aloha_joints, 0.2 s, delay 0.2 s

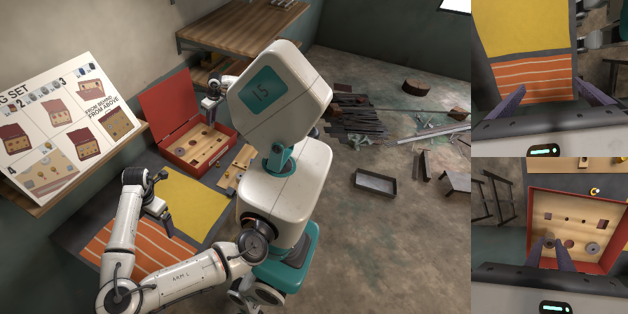R joints 93 55 -89 80 -93 86 -148, 557 -381 148, 13 -1 -99, 13 99 1, 31. L joints 111 58 -97 117 -75 95 -31, 390 249 212, 0 0 -100, -100 0 0, 128. Torso joints 374. Base. Camera -41 510 1039, 30 -60 -74, -88 -47 3
[1.934, 1.015, -1.689, 2.043, -1.316, 1.657, -0.543, 1.00, 1.616, 0.967, -1.558, 1.396, -1.618, 1.507, -2.580, 0.24, 0.374, 0.000, 0.000, 0.000]

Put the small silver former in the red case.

[1.934, 1.016, -1.689, 2.044, -1.315, 1.657, -0.543, 1.00, 1.518, 0.784, -1.564, 1.033, -1.641, 1.387, -2.754, 0.00, 0.374, 0.000, 0.000, 0.000]
